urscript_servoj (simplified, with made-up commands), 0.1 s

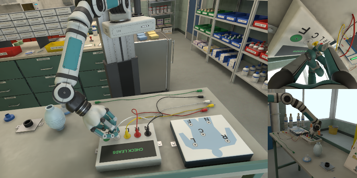R joints 37 81 53 46 62 -126, 675 -269 915, 31 56 -77, 37 68 64, 22, tips 0 32 92, 9 2 141, -3 -10 125, 8 -13 107, -11 2 142. Torso joints 878. Base. Camera 1098 -315 1381, -79 27 -54, 38 92 -10
servoj([0.6514, 1.4138, 0.9197, 0.7944, 1.0845, -2.2047])
rq_move(219)
set_thumb([0.000, 0.032, 0.092])
set_index([0.009, 0.002, 0.141])
set_middle([-0.003, -0.010, 0.125])
set_ring([0.008, -0.013, 0.107])
set_little([-0.011, 0.002, 0.142])
set_torso([0.878])
set_base([0.000, 0.000, 0.0000])

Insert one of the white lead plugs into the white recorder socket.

servoj([0.6523, 1.4408, 0.8973, 0.7925, 1.0823, -2.2051])
rq_move(209)
set_thumb([0.000, 0.028, 0.100])
set_index([-0.006, 0.001, 0.132])
set_middle([-0.011, -0.015, 0.113])
set_ring([0.012, -0.017, 0.093])
set_little([0.006, 0.000, 0.132])
set_base([0.000, 0.000, -0.0001])
